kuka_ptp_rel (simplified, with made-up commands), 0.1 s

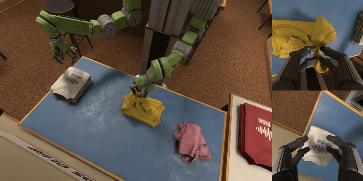R joints 33 -2 73 45 112 158 -40, 464 -447 971, 0 0 -100, -47 88 0, 49, tips 19 -32 147, 18 32 147, -18 33 147, -18 -32 147. L joints -11 -15 77 57 138 151 -132, 481 40 974, 0 -32 -95, 1 -95 32, 2, tips 18 11 145, 18 -7 143, -18 -8 144, -18 10 145. Torso joints 721. Base. Camera 858 158 1615, -50 -17 -85, -41 91 6

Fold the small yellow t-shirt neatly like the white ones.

R: GRIP(49.0)
L: PTP_REL {A1 2.20, A2 -0.89, A3 -0.48, A4 0.80, A5 1.62, A6 -0.60, A7 -1.37}
L: GRIP(0.0)
